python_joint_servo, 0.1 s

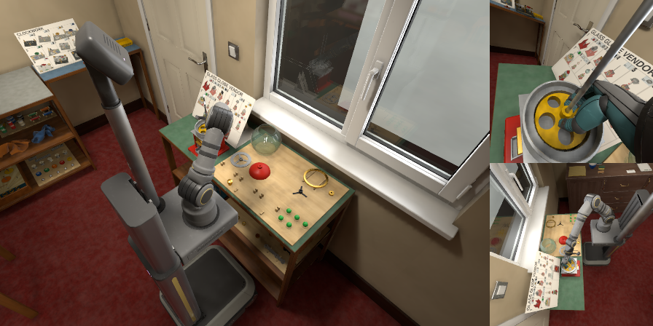R joints -10 35 37 102 -6 11 6, 403 394 961, -23 25 -94, 76 65 -1, 21, tips 11 20 104, 19 55 106, 5 51 103. Torso joints 587. Base. Camera -232 -569 1920, 46 49 -74, 73 -68 0
arm.servo_j([-0.175, 0.619, 0.649, 1.788, -0.101, 0.194, 0.112])
arm.gripper.move(0.021)
arm.move_thumb(0.011, 0.020, 0.104)
arm.move_index(0.019, 0.055, 0.106)
arm.move_middle(0.005, 0.051, 0.103)
torso.move(0.587)
base.move(0.000, 0.000, 0.000)

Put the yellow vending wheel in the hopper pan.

arm.servo_j([-0.177, 0.622, 0.647, 1.788, -0.102, 0.193, 0.112])
arm.gripper.move(0.034)
arm.move_thumb(0.013, 0.017, 0.104)
arm.move_index(0.019, 0.061, 0.106)
arm.move_middle(0.005, 0.067, 0.105)
